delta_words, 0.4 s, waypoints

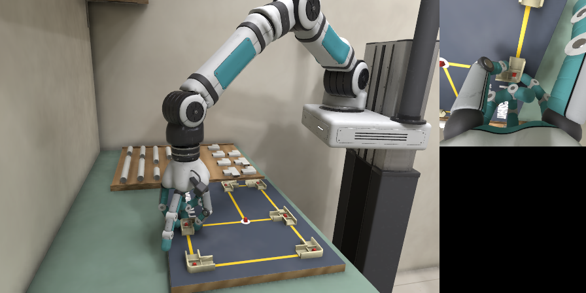R -62 353 596, 3 100 -1, -84 3 54, 30, tips 0 -23 147, 111 -36 130, 14 19 146, -14 18 146, 20 6 93. Base. Camera 387, 1 28 96, 100 -3 0

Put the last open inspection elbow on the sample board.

R right 0 open 23t500487499i501500499m507511499r493511499l500500500 B500500500
